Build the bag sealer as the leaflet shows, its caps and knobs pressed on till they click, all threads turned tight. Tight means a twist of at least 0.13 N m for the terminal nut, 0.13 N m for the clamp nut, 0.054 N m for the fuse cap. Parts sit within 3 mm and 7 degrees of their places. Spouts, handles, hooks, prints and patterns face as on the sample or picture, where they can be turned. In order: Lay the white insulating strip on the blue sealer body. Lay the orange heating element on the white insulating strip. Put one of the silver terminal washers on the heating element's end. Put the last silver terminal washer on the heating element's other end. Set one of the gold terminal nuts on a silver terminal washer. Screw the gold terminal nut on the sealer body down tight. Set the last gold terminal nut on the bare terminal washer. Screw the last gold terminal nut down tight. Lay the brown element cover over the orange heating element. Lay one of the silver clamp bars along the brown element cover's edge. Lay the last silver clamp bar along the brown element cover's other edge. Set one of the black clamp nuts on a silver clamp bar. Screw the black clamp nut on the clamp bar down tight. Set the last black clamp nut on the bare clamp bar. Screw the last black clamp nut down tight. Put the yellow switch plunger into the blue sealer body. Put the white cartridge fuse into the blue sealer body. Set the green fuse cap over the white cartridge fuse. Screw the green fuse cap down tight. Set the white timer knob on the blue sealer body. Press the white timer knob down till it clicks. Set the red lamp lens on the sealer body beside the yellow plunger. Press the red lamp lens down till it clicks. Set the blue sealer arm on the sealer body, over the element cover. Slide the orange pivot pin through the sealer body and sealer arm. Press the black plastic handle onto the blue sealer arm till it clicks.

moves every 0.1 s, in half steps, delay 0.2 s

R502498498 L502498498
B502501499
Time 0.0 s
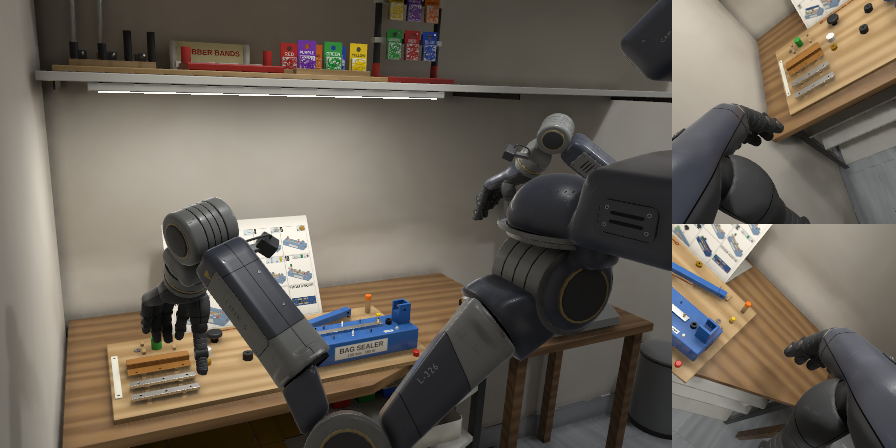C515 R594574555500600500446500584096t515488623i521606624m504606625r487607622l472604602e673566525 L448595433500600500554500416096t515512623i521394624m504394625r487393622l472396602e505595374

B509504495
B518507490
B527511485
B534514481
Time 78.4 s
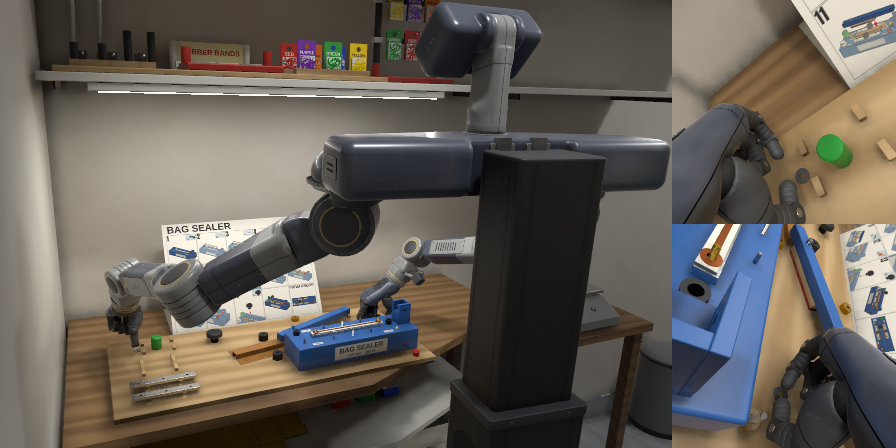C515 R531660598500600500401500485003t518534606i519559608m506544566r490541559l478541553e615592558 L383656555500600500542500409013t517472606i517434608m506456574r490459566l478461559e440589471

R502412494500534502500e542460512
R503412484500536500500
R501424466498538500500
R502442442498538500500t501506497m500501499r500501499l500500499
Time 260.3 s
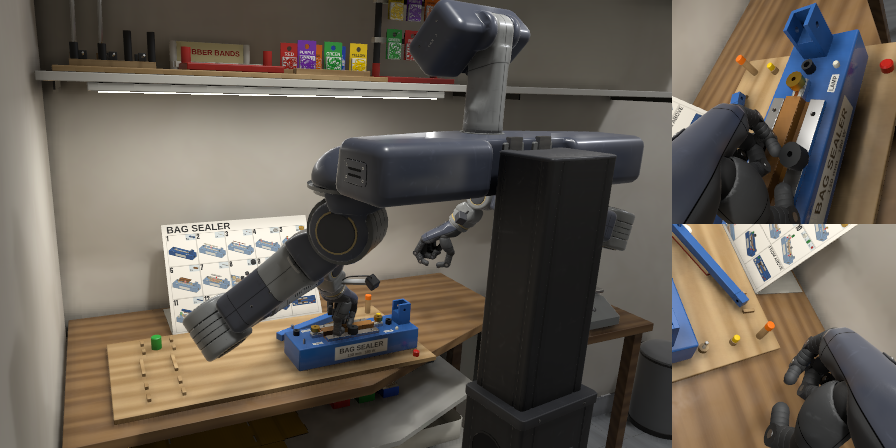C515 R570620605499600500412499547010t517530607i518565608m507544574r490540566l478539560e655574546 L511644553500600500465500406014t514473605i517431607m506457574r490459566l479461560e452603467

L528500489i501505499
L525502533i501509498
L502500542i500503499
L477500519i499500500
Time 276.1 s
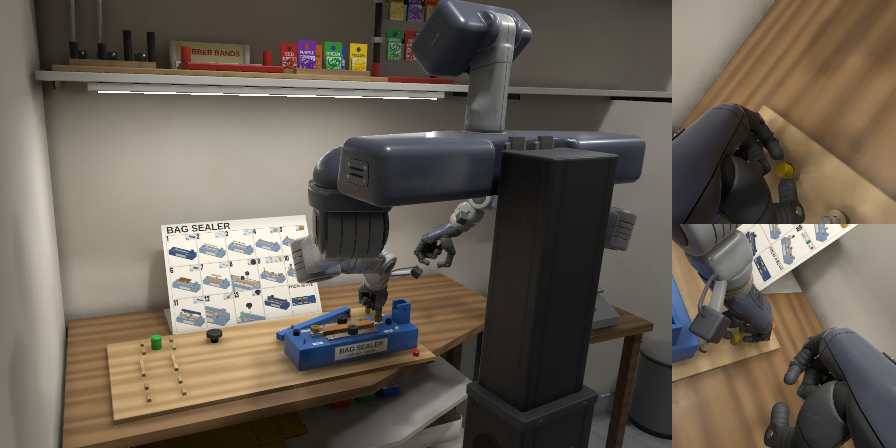C515 R570619605499600500412499547010t517530607i518565608m507544574r490540566l478539560e655574546 L534659607500600500500500400009t517470605i518436607m507456574r490460566l479461559e492587516

hold
Lt500498501i500502501
hold
Lt500495500i501505500
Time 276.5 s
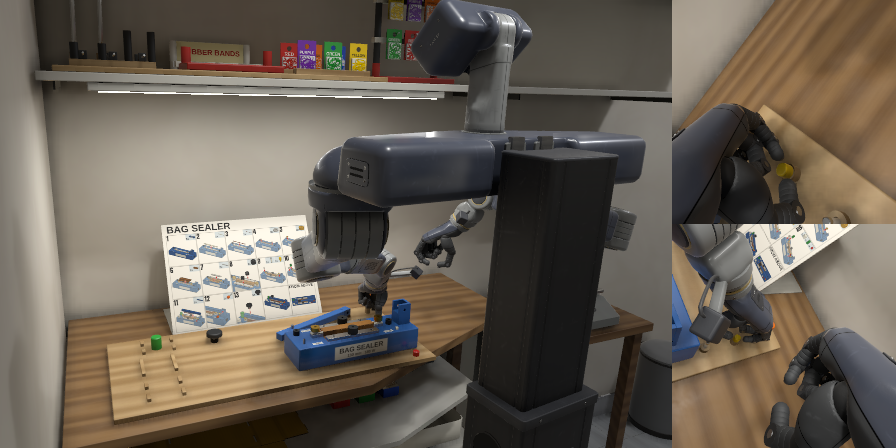C515 R570619605499600500412499547010t517530607i518565608m507544574r490540566l478539560e655574546 L534659607500600500500500400011t517472606i518435607m507456574r490460566l479461560e492587517

Lt500496500i501504500
Lt500497500i501504500
Li500505500
Lt500502499i500501499r500500499
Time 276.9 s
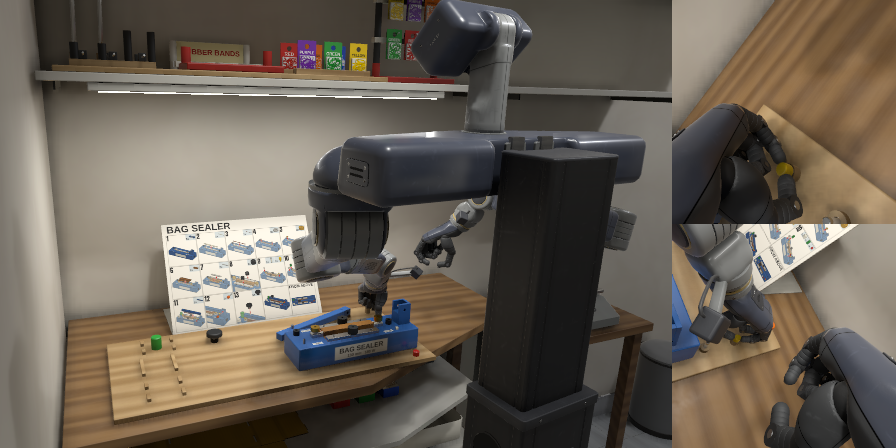C515 R570619605499600500412499547010t517530607i518565608m507544574r490540566l478539560e655573546 L534659607500600500500500400003t518466606i519441608m507456574r490460567l479461560e492587517

Lt500499498i500502498m500500498r500500498l500500498
Lt501496497i501504497m500500497r500500497
Lt501495498m500500497r500500497l501500497
Lt501495498i501505498m500500497r500500497
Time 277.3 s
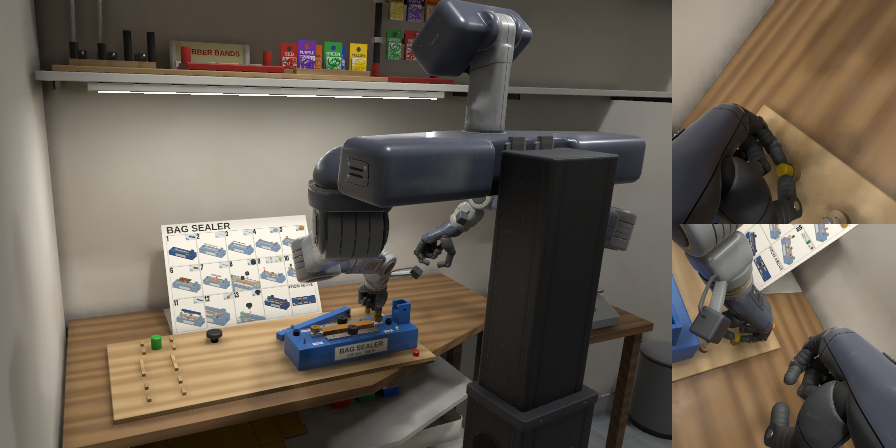C515 R570619605499600500412499547010t517530607i518565608m507544574r490540566l478539560e655574546 L534659607500600500500500400003t517467606i519442607m507456573r490460565l478461559e492587517

L500496496i501506498m500500497r500500497l501499498
L500492496m500500497r500500497l501500498
L498474494500498498500t500495498m500500497r500500497l500500498
L498454488500492498500m500500497r500500497l500500498
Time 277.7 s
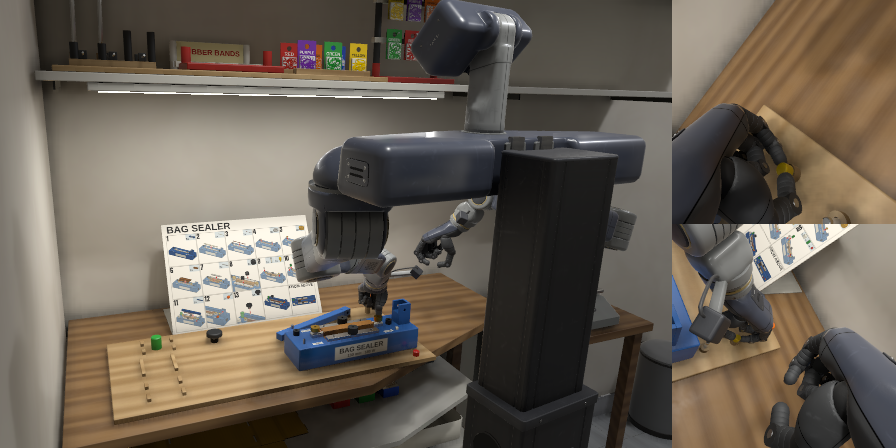C515 R570619605499600500412499547010t517530607i518565608m507544574r490540566l478539560e655574546 L534658607500600500500500400002t518466605i519442607m507456569r490460562l479460556e492587517

L503434470500482500500
L504422454500472502500t500494498i501507497m500500497r500499498l500499498
L504422440500466500500
L505426432500466500500e474482499
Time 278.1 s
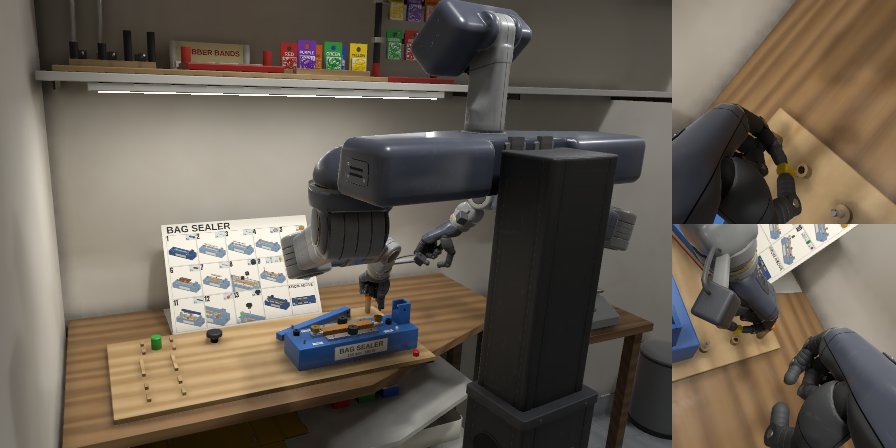C515 R570619605499600500412499547010t517530607i518565608m507544574r490540566l478539560e655574546 L535647603500600501510501400002t518466606i519443608m507456566r490460559l479460554e487585516

L505428426498466500500m500499498r500499499l500499498
L505434422498466500500
L505442416498464502500
L505454416498466502500r499499499e506494504
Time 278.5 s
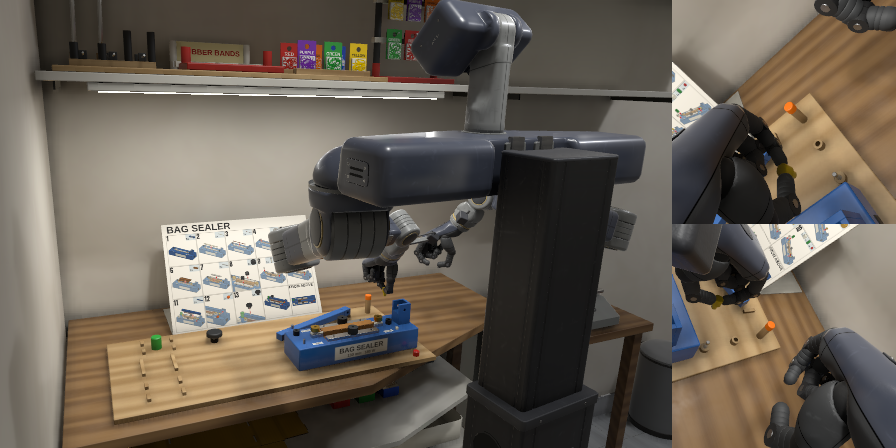C515 R570619605499600500412499547010t517530607i518565608m507544574r490540566l478539560e655574546 L536631588501600501535501406002t517466606i519443608m507456563r490459557l478459552e481582516

L505496432498468500500e514510501
L504538456498470500500e522526497
L503558476498474500500e526530495
L500556492498478500500e524522497
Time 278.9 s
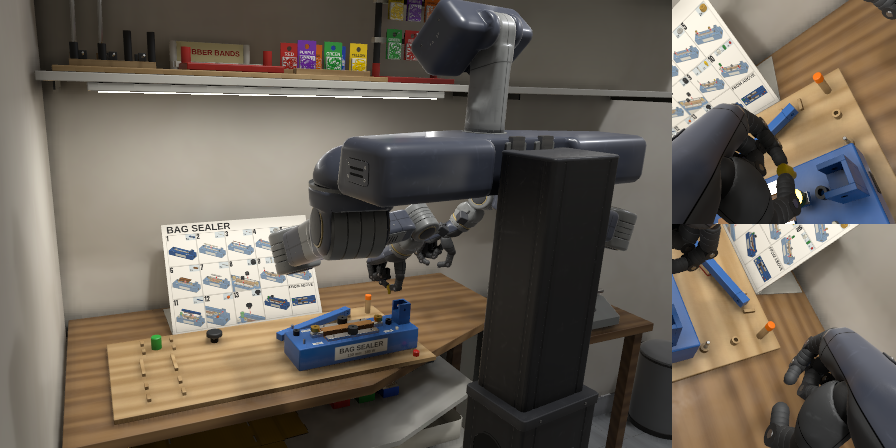C515 R570619604499600500412499547010t517530607i518565608m507544574r490540566l478539560e655573546 L537627573500600501558500418002t517466606i519443608m507455563r490458556l478458551e481582516

L498546498500484500500
L500532496500490500500
L500514496
L498502498500498500500
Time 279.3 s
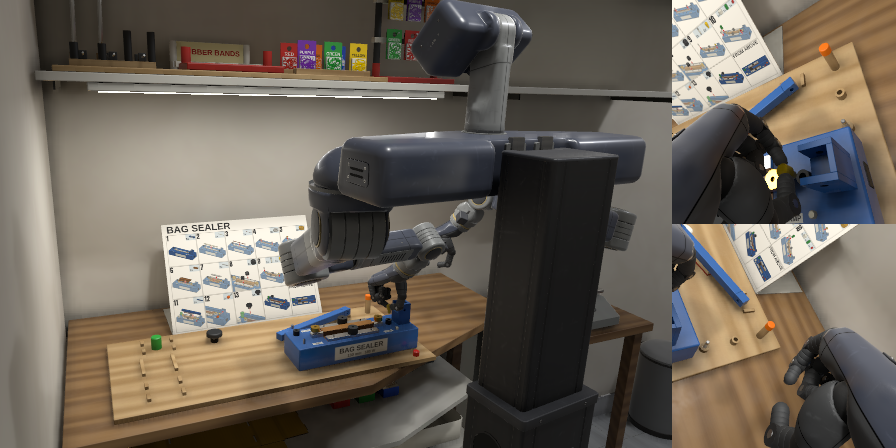C515 R570619605499600500412499547010t517530607i518565608m507544574r490540566l478539560e655574546 L537638572500600500569500428002t517466606i519443608m507455563r490458556l478458551e486588514

hold
hold
L500504498502500502500
L502510500
